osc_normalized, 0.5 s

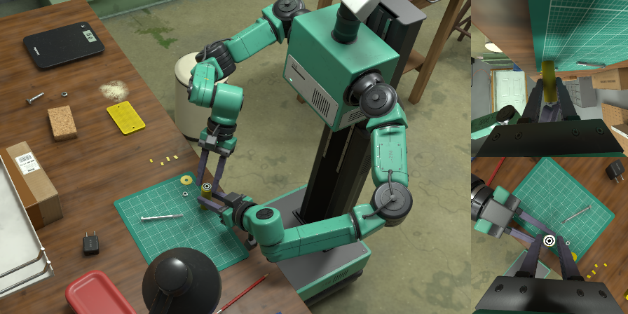R 499 101 101, 31 22 -92, 57 -82 0, 31. L 498 105 49, 16 -87 -46, 98 18 0, 25. Camera 991 853 1236, -40 -53 -75, -85 52 9

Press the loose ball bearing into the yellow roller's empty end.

[0.008, 0.012, 0.028, -0.002, 0.003, 0.001, 0.66, 0.000, 0.000, 0.000, 0.000, 0.000, 0.000, 1.00]
